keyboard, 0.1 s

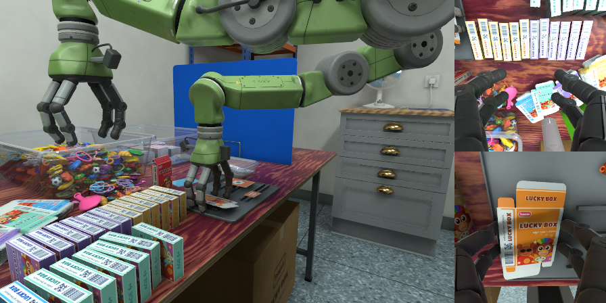R -40 248 636, 0 100 0, 53 0 85, 78, tips 18 -45 147, 18 49 147, -18 48 147, -18 -50 147. L -245 69 482, 0 100 0, -52 0 -85, 64, tips 19 40 147, 18 -40 147, -18 -40 147, -18 40 146. Base. Camera 269, 0 20 98, 100 -1 0

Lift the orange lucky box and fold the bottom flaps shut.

R> r1 z6 middle 0 2 0 ring 0 -1 0
